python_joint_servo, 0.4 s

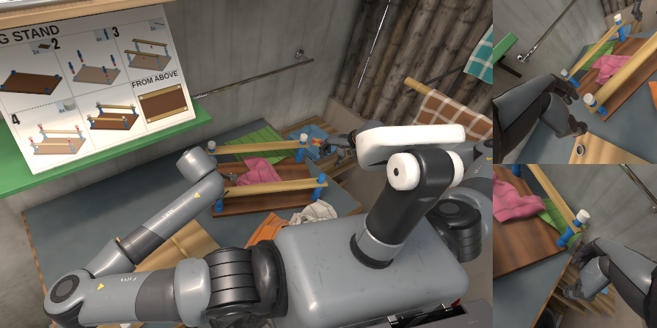R joints 65 78 -89 102 71 -26 25, 626 -289 876, 0 0 -100, 90 43 0, 46, tips 17 16 123, 26 78 124, 6 78 124, -15 78 121. L joints 11 71 -20 143 45 -73 47, 476 200 991, 1 -1 -100, -97 25 -1, 50, tips 17 -13 124, 27 -80 125, 6 -80 125, -16 -80 121. Torso joints 660. Base. Camera -156 283 1730, 67 -20 -71, -23 -97 7
right.servo_j([1.143, 1.360, -1.555, 1.773, 1.244, -0.447, 0.431])
right.gripper.move(0.046)
right.move_thumb(0.017, 0.016, 0.123)
right.move_index(0.026, 0.078, 0.124)
right.move_middle(0.006, 0.078, 0.124)
right.move_ring(-0.015, 0.078, 0.121)
left.servo_j([0.200, 1.232, -0.348, 2.494, 0.786, -1.277, 0.826])
left.gripper.move(0.050)
left.move_thumb(0.017, -0.013, 0.124)
left.move_index(0.027, -0.080, 0.125)
left.move_middle(0.006, -0.080, 0.125)
left.move_ring(-0.016, -0.080, 0.121)
torso.move(0.660)
base.move(0.000, 0.000, 0.000)

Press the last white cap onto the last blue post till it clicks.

right.servo_j([1.144, 1.362, -1.554, 1.774, 1.245, -0.448, 0.430])
right.move_middle(0.006, 0.079, 0.124)
right.move_ring(-0.016, 0.079, 0.121)
left.servo_j([-0.013, 1.046, -0.101, 2.513, 0.774, -1.399, 0.621])
left.move_thumb(0.017, -0.014, 0.124)
left.move_middle(0.006, -0.080, 0.124)
torso.move(0.659)
